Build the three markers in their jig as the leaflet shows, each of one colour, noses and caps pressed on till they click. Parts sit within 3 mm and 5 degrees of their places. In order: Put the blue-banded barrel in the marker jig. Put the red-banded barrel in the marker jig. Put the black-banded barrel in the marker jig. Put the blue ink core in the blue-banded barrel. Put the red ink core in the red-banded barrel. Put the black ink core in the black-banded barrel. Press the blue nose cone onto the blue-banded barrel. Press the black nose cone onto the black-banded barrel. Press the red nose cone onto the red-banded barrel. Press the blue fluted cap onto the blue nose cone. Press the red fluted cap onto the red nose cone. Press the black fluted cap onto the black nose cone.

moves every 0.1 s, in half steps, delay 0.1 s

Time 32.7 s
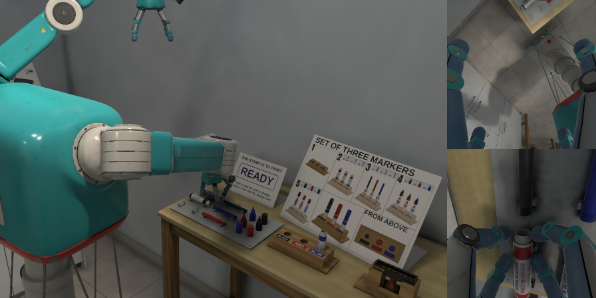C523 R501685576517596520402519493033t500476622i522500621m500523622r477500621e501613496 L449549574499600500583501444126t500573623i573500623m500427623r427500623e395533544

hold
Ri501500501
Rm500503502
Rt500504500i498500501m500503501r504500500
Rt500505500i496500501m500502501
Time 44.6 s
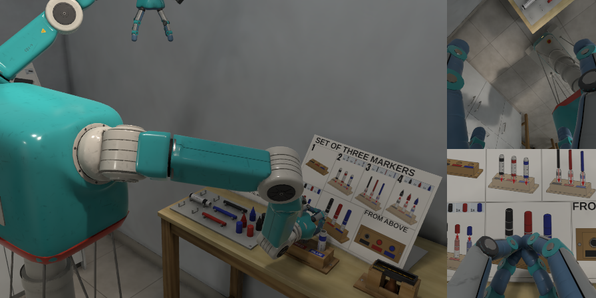C523 R578665516571502570547573450001t500493623i507500624m500508623r493500623e534600444 L449549574499600500583501444126t500573623i573500623m500427623r427500623e395533544

Rm500495498
hold
hold
Rt500498500i501500500m500498500r501500500
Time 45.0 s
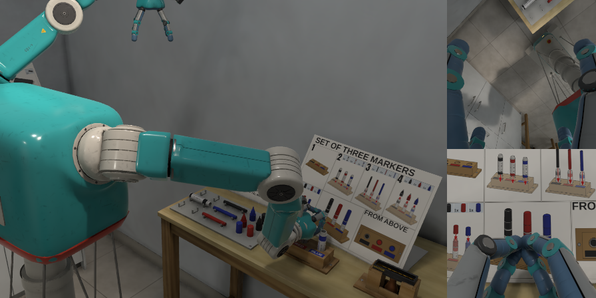C523 R578665516572502570547573450002t500492622i507500624m500508623r493500623e534600444 L449549574499600500583501444126t500573623i573500623m500427623r427500623e395533544

Rt500495500i504500500m500501500r498500500
R498492498t500485500i516500500m500512500r486500500
R496484497t500479500i523500500m500519500r479500500
R495474495t500484500i520500500m500518500
R495466495t500491500i512500500m500512500r488500500
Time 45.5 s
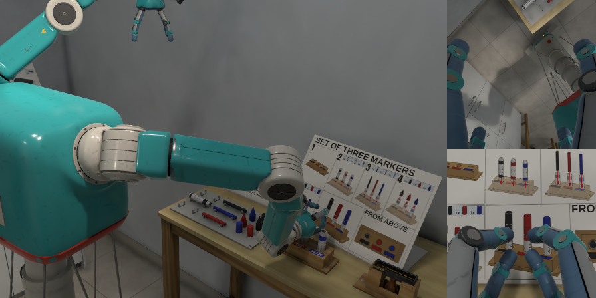C523 R578663515572502570547573450030t500476622i522500624m500519623r480500623e534599444 L449549574499600500583501444126t500573623i573500623m500427623r427500623e395533544

R491462494t500498501i504500500
R487462493t500500501r499500500
R471460501t500501501i499500500
R449454509500502500500
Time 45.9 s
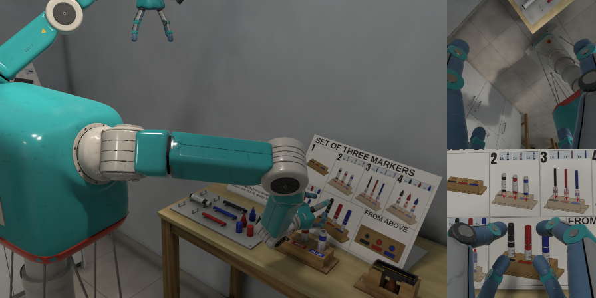C523 R575656514572502569547573449042t500471623i529500624m500527623r472500623e535593440 L449549574499600500583501444126t500573623i573500623m500427623r427500623e395533544

R433458520497506514500t500501500i498500500e502464502
R425470531492512529500t500501500r501500500e499460514
R424480537491516539500e498466524
R423488540492518543500e497474536
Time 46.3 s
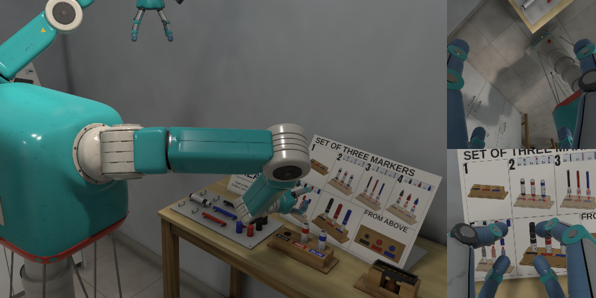C523 R561649519575516564532576444041t500472623i528500624m500527623r473500623e535586440 L449549574499600500583501444126t500573623i573500623m500427623r427500623e395533544

R425492541492518543500t500501500m500499500e493480546
R425496543492518541500i499500499e492484551
R427500543494520542500e489490557
R427502543496522542500e487494561
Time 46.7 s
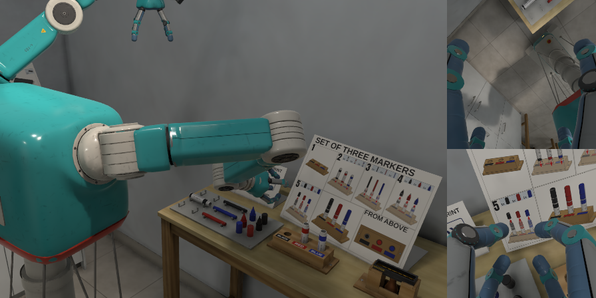C523 R544649529573543553499578437040t500473623i527500623m500527623r473500623e534581450 L449549574499600500583501444126t500573623i573500623m500427623r427500623e395533544

R429504544496522542500
R428506545498522542500
R430508546498524540500
R433510544499526538500
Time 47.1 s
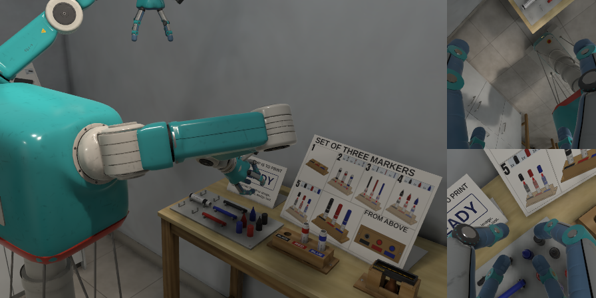C523 R528651538563566540465571439039t500473623i526500623m500526623r473500623e531581463 L449549574499600500583501444126t500573623i573500623m500427623r427500623e395533544

R433512544501528539500
R433514544503528539500
R433518542503530537500
R437520541504530535500
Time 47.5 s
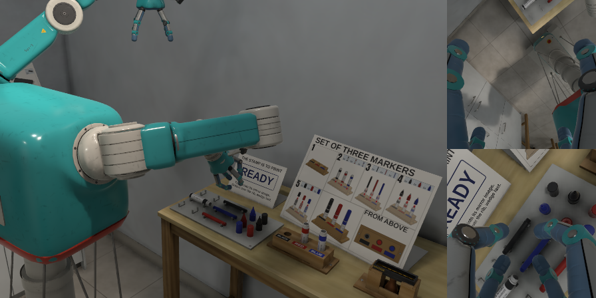C523 R513655548548583529434556450039t500473623i526500623m500526623r473500623e526584475 L449549574499600500583501444126t500573623i573500623m500427623r427500623e395533544

R439522541505532536500
R442526540507534536500
R444532536508536534500
R449536535508536532500e472536529
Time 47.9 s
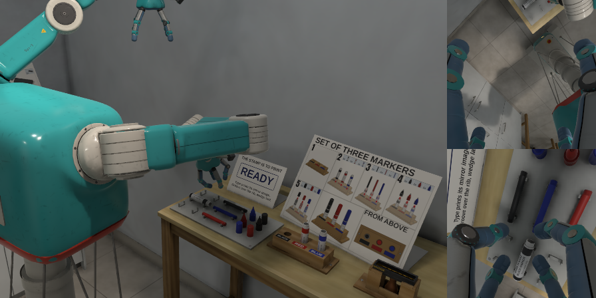C523 R499661557531593522411536472039t500473623i526500623m500526623r473500623e520592484 L449549574499600500583501444126t500573623i573500623m500427623r427500623e395533544

R458540529507530526500
R468542520505522519500
R480538510502512511500
R489532504
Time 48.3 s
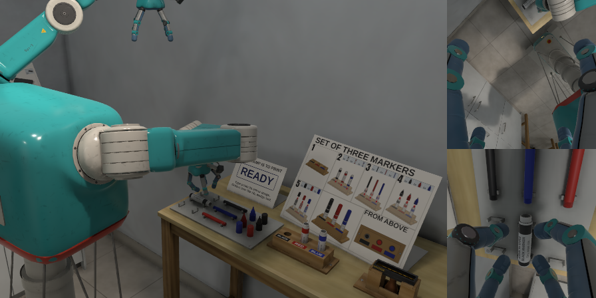C523 R491671563518596521402520492039t500473623i526500623m500526623r473500623e514600489 L449549574499600500583501444126t500573623i573500623m500427623r427500623e395533544

R494518501
hold
R500498498
hold
R500498498t500501500i499500500m500499500r501500500
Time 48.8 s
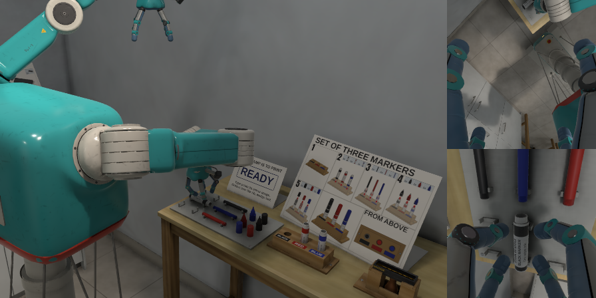C523 R490674563518596521402519493039t500473623i526500623m500526623r473500623e513603490 L449549574499600500583501444126t500573623i573500623m500427623r427500623e395533544

R502510500t500503499i496500499m500496499r506500498
R505524505500502500500t500501500i499500500m500499500r501500500
R507534507
R507538507i501500501
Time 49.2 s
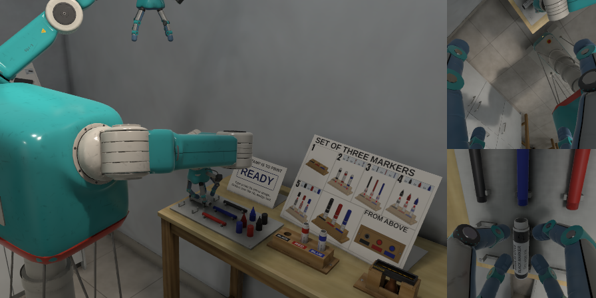C523 R491678564518596521402519494036t500475623i524500622m500524623r476500623e512605490 L449549574499600500583501444126t500573623i573500623m500427623r427500623e395533544

R505532505
R504522503
R502510502
hold
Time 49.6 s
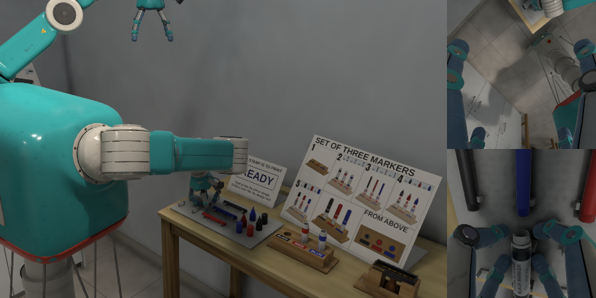C523 R492685566518596520402519494037t500475623i526500623m500525623r475500623e509610491 L449549574499600500583501444126t500573623i573500623m500427623r427500623e395533544

hold
Rt500502500i498500500m500499500r502500500
Rt500505500i495500500m500496500r505500500
Ri495500500
Rt500505500i494500500m500496500r506500500
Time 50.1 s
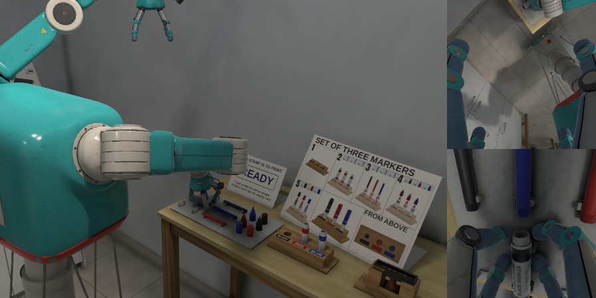C523 R492685566518596521402519494032t500477623i523500623m500523623r477500623e509610491 L449549574499600500583501444126t500573623i573500623m500427623r427500623e395533544

Rt500505500i494500500m500501500r501500500
Rt500505500i494500500m500501500
Rt500502499i497500498m500497499r505500498
Rt500504498i492500496m500490497r511500496
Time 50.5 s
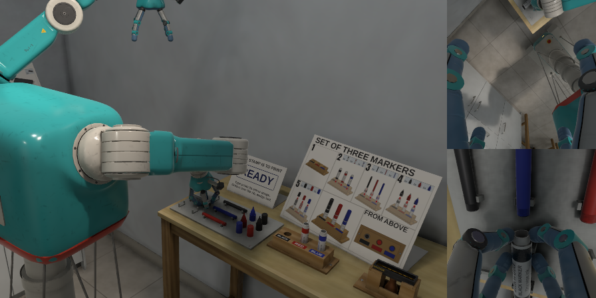C523 R492685566518596521402519494029t500481624i519500624m500524623r478500624e509610491 L449549574499600500583501444126t500573623i573500623m500427623r427500623e395533544

Rt500505497i491500495m500488496r512500495
Rm500490496r510500496
Rm500491497
Rm500492497
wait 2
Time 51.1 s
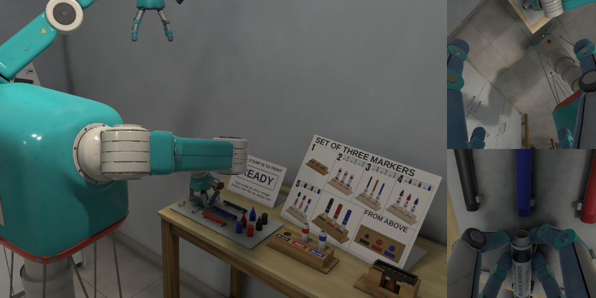C523 R492685566518596521402519494026t500482623i518500623m500521623r480500623e509610491 L449549574499600500583501444126t500573623i573500623m500427623r427500623e395533544

R500482498
R501462496
R507440493
R517424487500498498500
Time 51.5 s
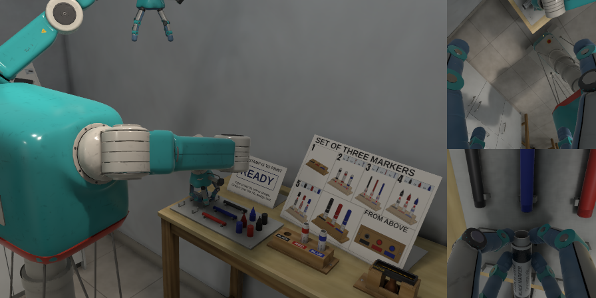C523 R492680565518596521402519494026t500482623i518500623m500521623r480500623e510608491 L449549574499600500583501444126t500573623i573500623m500427623r427500623e395533544

R524422478498488489500
R530430471494472477500
R535442466490464468500
R539452465491462464500e519448487
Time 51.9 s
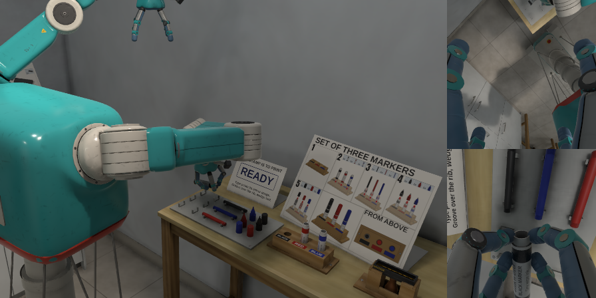C523 R498665560526594522407531480026t500482623i518500623m500521623r480500623e517598487 L449549574499600500583501444126t500573623i573500623m500427623r427500623e395533544

R540462463491462460500i493501497r509501497
R542468461492462458500
R542474461492466458500
R544476460494468456500
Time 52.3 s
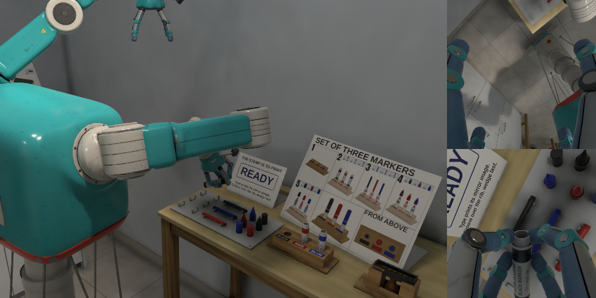C523 R508657553547584526430554453026t500482623i518500623m500521623r480500623e521588483 L449549574499600500583501444126t500573623i573500623m500427623r427500623e395533544

R545480458494468456500
R547482456496470455500
R549488454499474453500i492501497m499491497r509501496
R549490454501474451500i493501497m499491497r509501496
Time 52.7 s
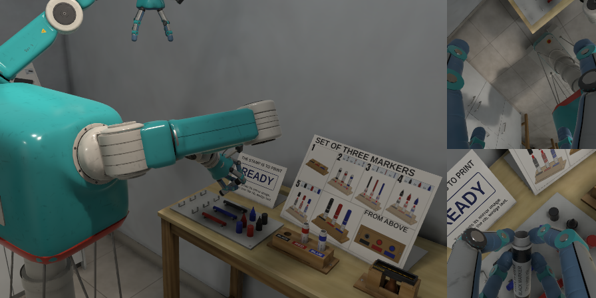C523 R519653544566565537464571439026t500482623i518500623m500521623r480500623e525583477 L449549574499600500583501444126t500573623i573500623m500427623r427500623e395533544

R552492453501476451500i493501497m499491497r509501496
R554496451503478452500i493501497m499491497r509501497
R556500450503480452500i493501497r509501497
R558504450505480452500i493501497r509501497
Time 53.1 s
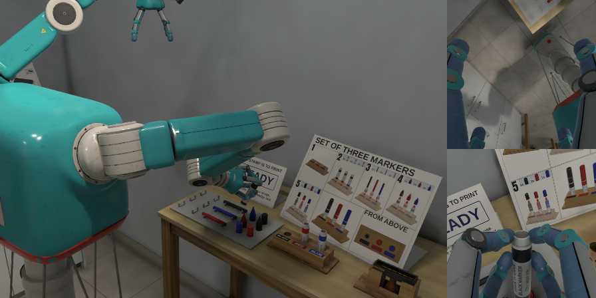C523 R531652534578538551503577437026t500482623i519500623m500521623r480500623e528583470 L449549574499600500583501444126t500573623i573500623m500427623r427500623e395533544

R559508448507480454500i493501497m499491496r509501496e516532456
R561514444508482457500i493501497m499491496r509501496e520550435
R559518448507486465500i493501497m499491496r509501496e518554426
R552522453504492476500i493501497r509501496e512542437
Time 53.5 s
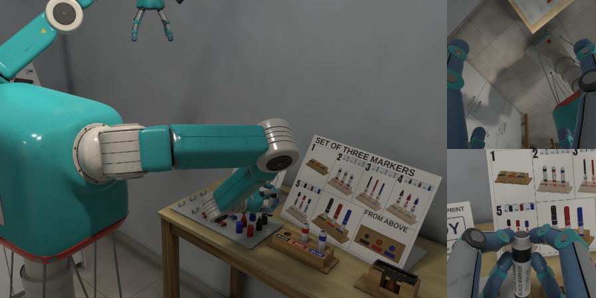C523 R545654523578509562537573443026t500482623i519500623m500521623r480500623e532590459 L449549574499600500583501444126t500573623i573500623m500427623r427500623e395533544

R539520465504496489500i493501497m499492497r509501497
R527516477i493501497m499492497r509501497
R515508487i493502497m499491497r509502497
Ri493502497m499491497r509502496
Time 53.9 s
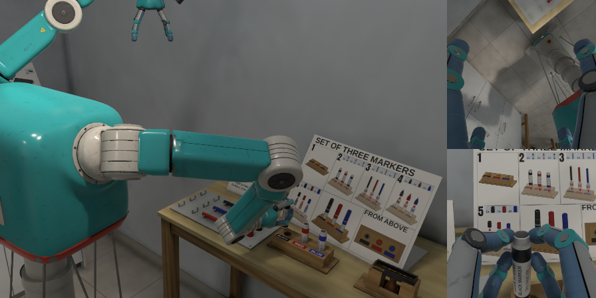C523 R553658516577502564544571446026t500482623i518500623m500521623r480500624e534596450 L449549574499600500583501444126t500573623i573500623m500427623r427500623e394532544

Ri493502497m499491497r509502496
R498498500i493502497m499491496r509502496
Ri493502497m499491496r509502496
R500500498i493502497m499491496r509502496
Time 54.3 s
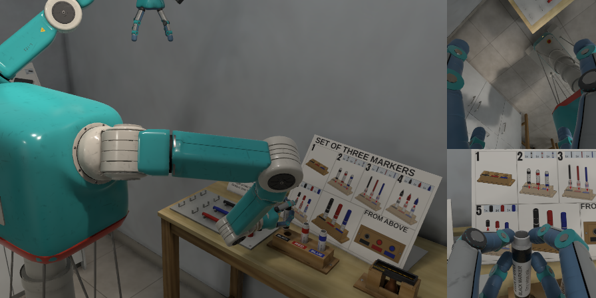C523 R553659516577502564544572446026t500482623i518500623m500521623r480500623e534596450 L449549574499600500583501444126t500573623i573500623m500427623r427500623e394532544

R503504494i493502498m499491497r509502497
R504506491i493502498m499491497r509502497
R504506491i493502498m499491497r509502497
R503506493i493502497m499491496r509502496
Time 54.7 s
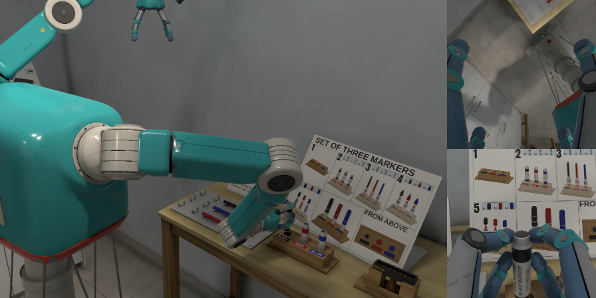C523 R554660515577502564544572446026t500482623i519500623m500521623r480500624e534597449 L449549574499600500583501444126t500573623i573500623m500427623r427500623e394532544

R503506494i493502497m499491496r509502496
Ri493502497m499491496r509502496
R498500498i493502497m499491497r509502497
Ri493502497m499491497r509502497
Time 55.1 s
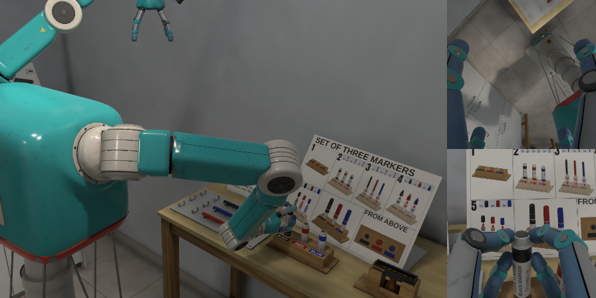C523 R555662514577502564544572446026t500482623i518500623m500521623r480500623e534598449 L449549574499600500583501444126t500573623i573500623m500427623r427500623e394532544

Ri493502497m499491497r509502497
Ri493502497m499491496r509502496
Ri493502497m499491496r509502496
R500498498502500498500i493502497m499491496r509502496
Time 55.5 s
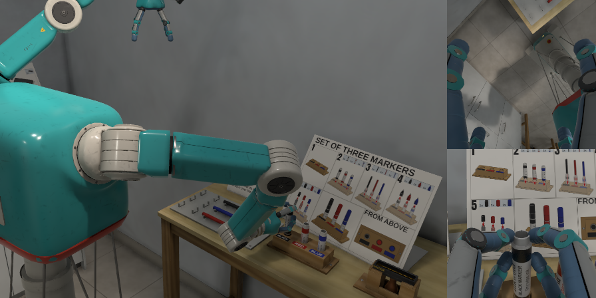C523 R555662514577502564544572446026t500482623i518500623m500521623r480500624e534598449 L449549574499600500583501444126t500573623i573500623m500427623r427500623e394532544

Ri493502497m499491496r509502496
R500500500i493502497m499491497r509502497
R500502500t500504498i493502497m499491497r509502497
R500504498i493502497m499491497r509502497
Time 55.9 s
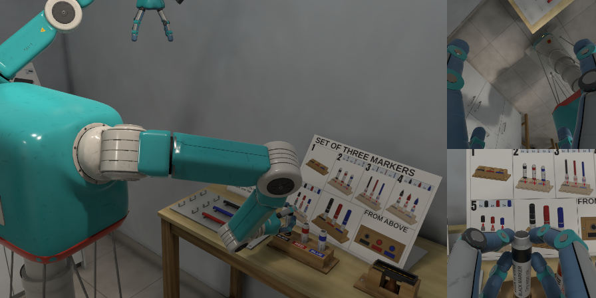C523 R555662514577501564544572446026t500482623i518500623m500521623r480500623e534599449 L449549574499600500583501444126t500573623i573500623m500427623r427500623e394532544

R500506498i493502497m499491496r509502496
R498508500i493502497m499491496r509502496
R498512500i493502497m499491496r509502496
R498516498i493502497m499491496r509502496
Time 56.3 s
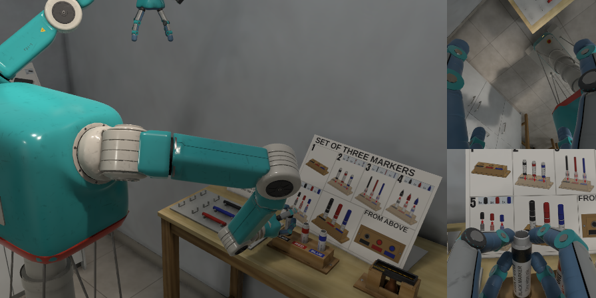C523 R555664514577501564544572446026t500482623i518500623m500521623r480500623e533601450 L449549574499600500583501444126t500573623i573500623m500427623r427500623e394532544

R498516498i493502497m499491496r509502496
R500516500i493502497m499491496r509502496
R498516500i493502497m499491497r509502497
R498512498i493502497m499491497r509502497
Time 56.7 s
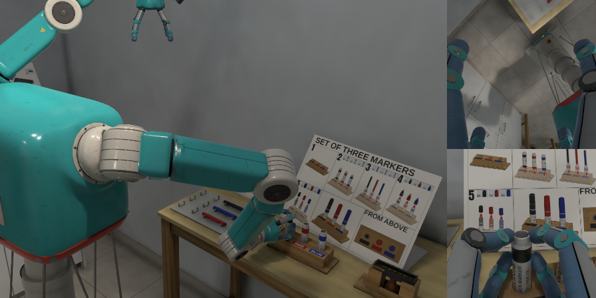C523 R555669514577501564544572446026t500482623i518500623m500521623r480500623e532604451 L449549574499600500583501444126t500573623i573500623m500427623r427500623e394532544

R500506498i493502497m499491497r509502497
R498504500i493502497m499491496r509502496
Ri493502497m499491496r509502496
Ri493502497m499491496r509502496
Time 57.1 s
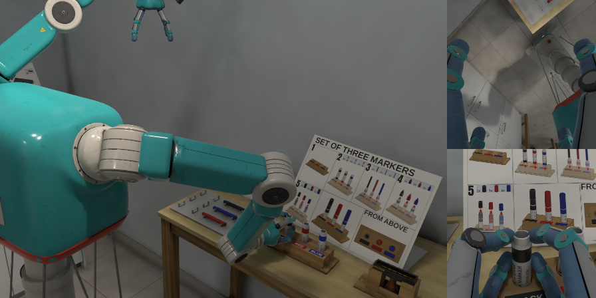C523 R555671514577501564544572446026t500482623i518500623m500521623r480500623e532606451 L449549574499600500583501444126t500573623i573500623m500427623r427500623e394532544

Ri493502497m499491496r509502496
Ri493502497m499491496r509502496
Ri494502497m499492497r508502497
Rt500502499i497501499m500496499r504501499
Rt500499500i501500500m500501500r499500500
Rt500498500i502500500m500502500r498500500
Rt500497500i503500500m500503500r497500500
Rt500496500i504500500m500504500r496500500
Rt500493500i508500500m500506500r494500500
Ri506500500
